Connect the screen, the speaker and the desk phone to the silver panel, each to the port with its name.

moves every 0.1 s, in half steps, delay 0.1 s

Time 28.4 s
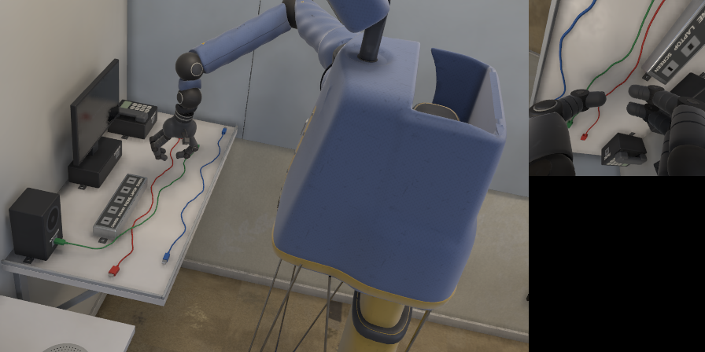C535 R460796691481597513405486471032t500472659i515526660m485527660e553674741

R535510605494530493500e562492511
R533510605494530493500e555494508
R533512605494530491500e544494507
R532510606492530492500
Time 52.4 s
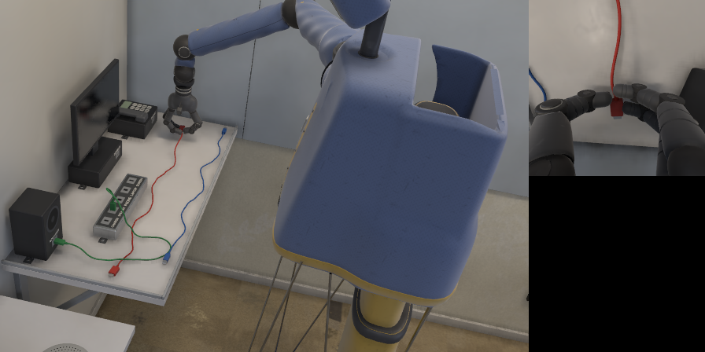C535 R461814760500600505401500513007t500481659i515503659m485519661e554674741

R503490487502494502500
R503484475507484503500
R504480462509476504500
R504478454511470506500
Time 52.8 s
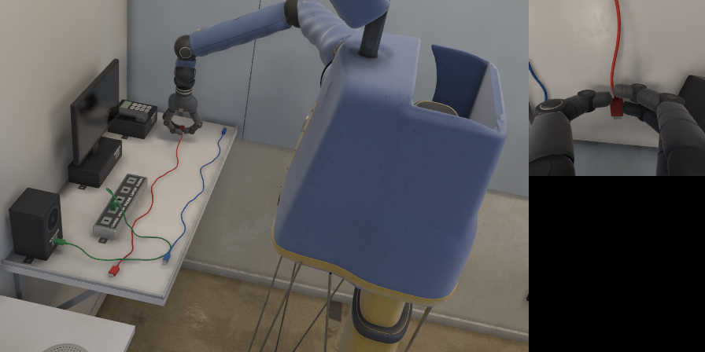C535 R461812756498600508400498503007t500481659i515503659m485519661e558672742

R506476452514466507500t500518489i500488492m500483492
R505476448513464505500t500517490i500489493e524488505
R505478448511466506500t500519488i500487492m500482491e519488504
R502478446511464506500
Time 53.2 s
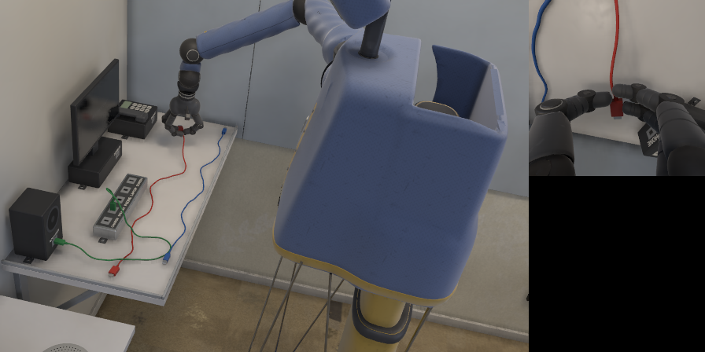C535 R462808746490598517403494478007t500481659i515502659m485519661e564669743

R504480446511464504500t500519489i500488493m500483492
R504480444509464502500
R504482444509464502500t500521487i500487492m500481491
R504484442507462503500t500519488i500488492m500482491
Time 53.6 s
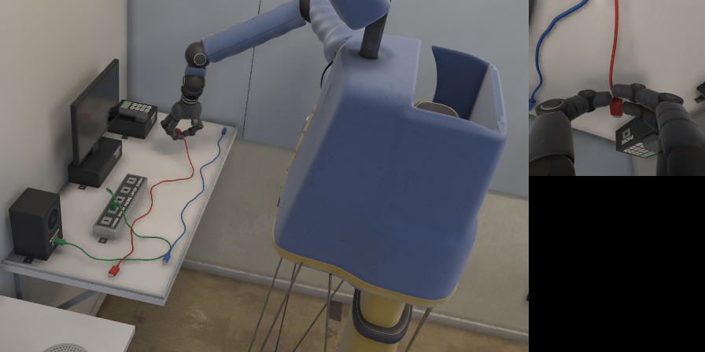C535 R462804735483596521412495452006t500482660i515502659m485519661e568668744

R505486439506462501500t500521486i500486491m500480490
R505488438506462499500t500519488i500488493m500482491
R502490436503462495500t500517489i500490494m500483492e492496500
R500492436501462494500t500520487i500488492m500482491e485494499
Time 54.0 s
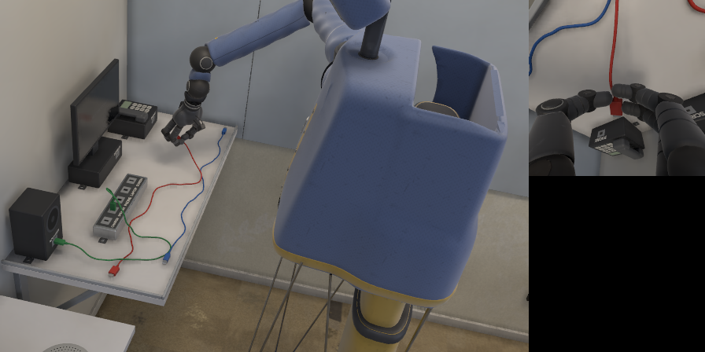C535 R463803724478596520427498432006t500482660i515501659m485518661e570668744

R498496435498464492500t500522486i500486491m500480490e477496497
R498500435498464490500t500519488i500489492m500482491
R490504437497464488500t500516491i500491495m500485493
R479508441495464487500t500513492i500493496m500487494
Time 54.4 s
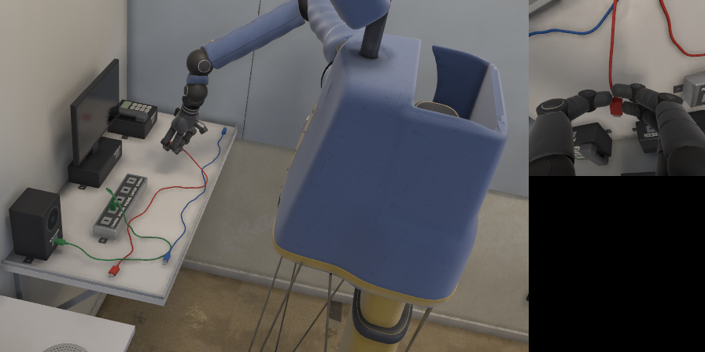C535 R462803709481597513451501413006t500482660i515502660m485518662e562667743

R453516453490466484500t500515491i500492495m500486493
R432524468490472482500
R412530489490480484500e384514468
R401532505489488486500t500514492i500492495m500487494e383514462
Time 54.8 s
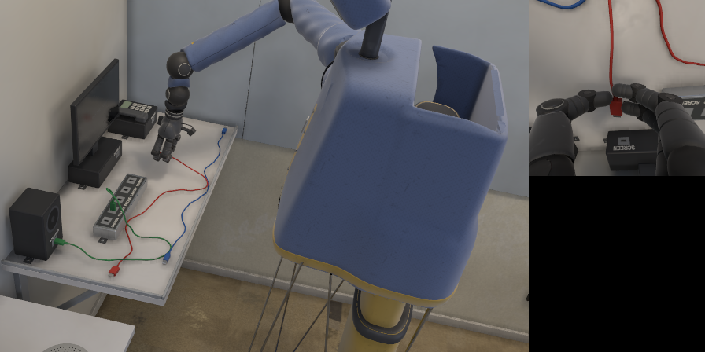C535 R451807702490599504469500405006t500481661i515502660m485518662e548669740

R403532515491494488500t500516490i500491494m500485493e391516459
R409526514494496493500t500518488i500489492m500483491
R429518512t500520486i500487491m500482490
R453510508500500500500t500522485i500486490m500480489
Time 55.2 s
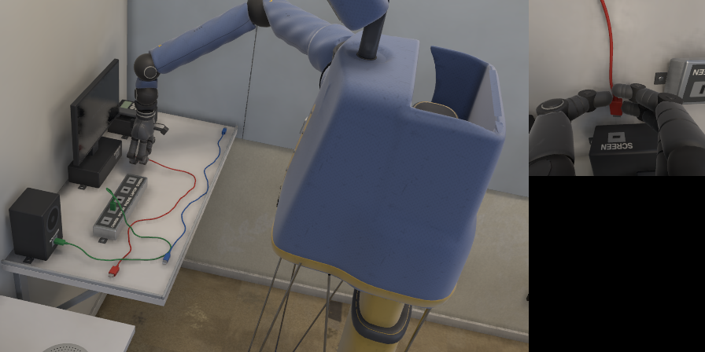C535 R430814706497600497474496404006t500482661i515502660m485518662e525672732

R476504503t500524483i500485489m500478488
R489498498
Rt500521486i500488491m500481489
Rt500517489i500490494m500484492
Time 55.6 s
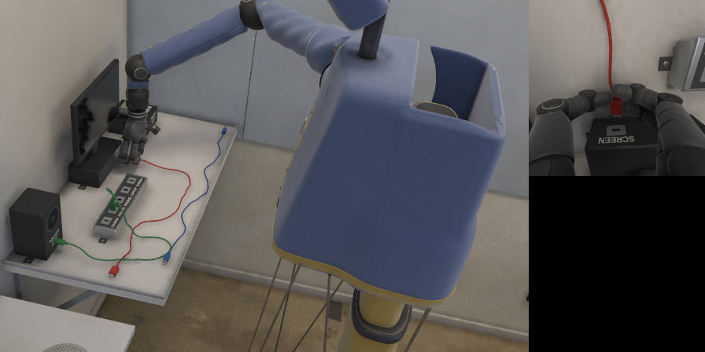C535 R425816706498600497473496404005t500482661i515501660m485518662e519674729

Rt500514491i500493495m500486493
Rt500514492
R502496498502500500500
R500494498506500501500
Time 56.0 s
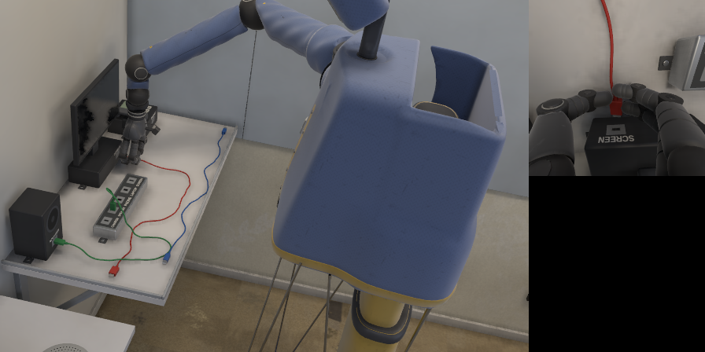C535 R425816706497600497473496404006t500482661i515502660m485518662e519674729

R496490499513500501500
R494490499516500500500
R493490497516500500500
R493490497516500500500
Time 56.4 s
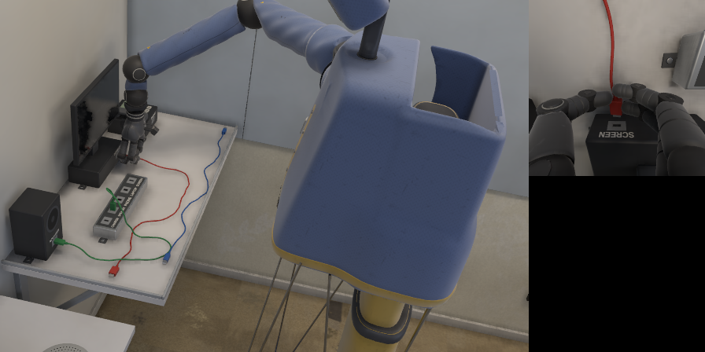C535 R424815707497600507473506404006t500482661i515502660m485518662e516673727

R494490499516500500500
R490492500513500501500
R487494499508500500500e472498484
R486498501
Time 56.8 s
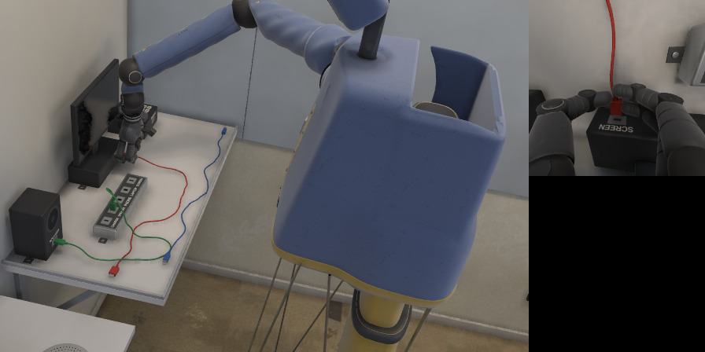C535 R422814708496599515473514405006t500482661i515502660m485518662e513672726

R488502501
R492504502
R490500500t500515490i500491494
R486498501t500517489i500490493m500484492
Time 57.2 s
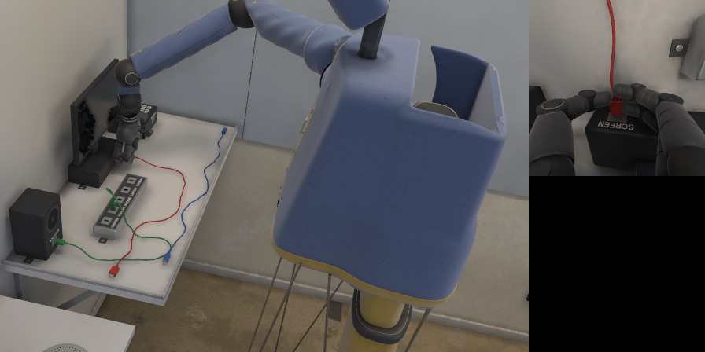C535 R420814708497599516473515405006t500481661i515502660m485518662e510672724

R480496500t500519488i500488492m500482491
R476496501t500521486i500486491m500480490
R474494502t500523484i500485489m500478488
Rt500525482i500484488m500477487
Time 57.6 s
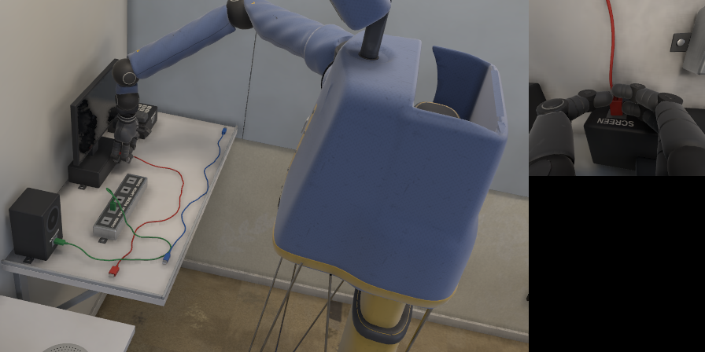C535 R418814708497599516473515405006t500482661i515501660m485518662e508673723

hold
hold
R490496502
R498496500
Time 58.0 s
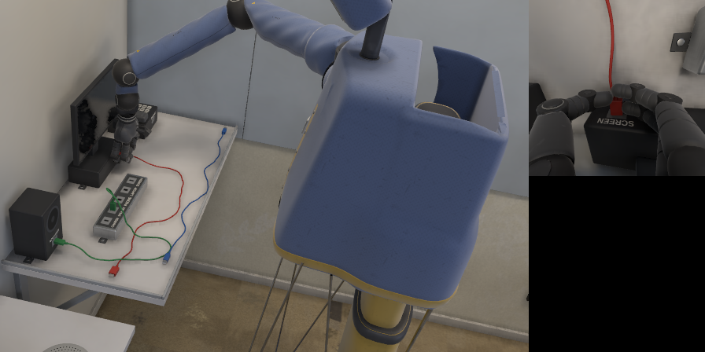C535 R418814708496599516473515405005t500482660i515501660m485519662e508673723

R502496500
R504496499
R503496497
R503496497
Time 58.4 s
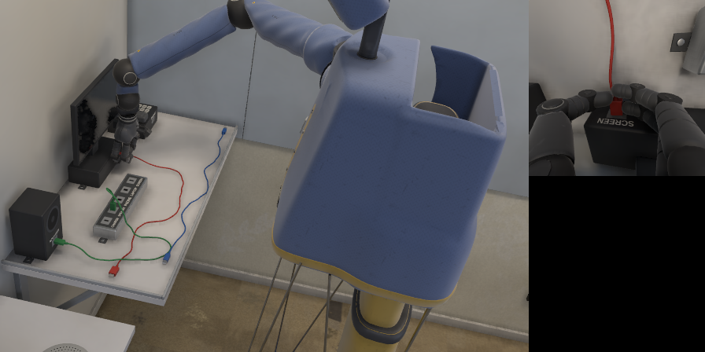C535 R418814708496599517473515405005t500482660i515501660m485519662e509673723

hold
hold
R496498499
R490498500
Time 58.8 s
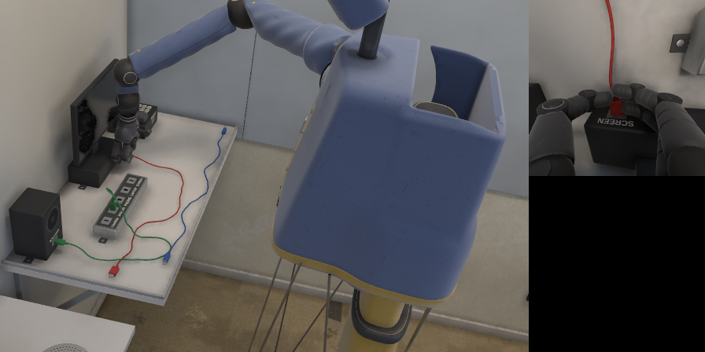C535 R418814708496599516473515405005t500482661i515501660m485518662e509673724

hold
hold
R494498501t500524483i500485489
R496496501t500517488i500494493m500484491
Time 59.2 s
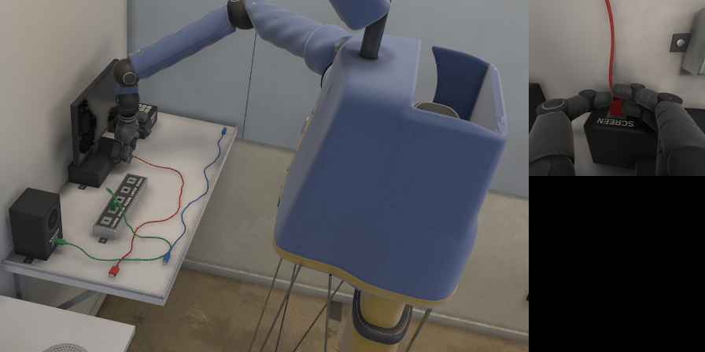C535 R418814708496599516473515405005t500482661i515501660m485518662e509673723

R498496500t500503494i500511498m500497496
Rt500492499i500521500m500507498
Rt500489500i500523501m500508499
R498494498t500488502m500508500
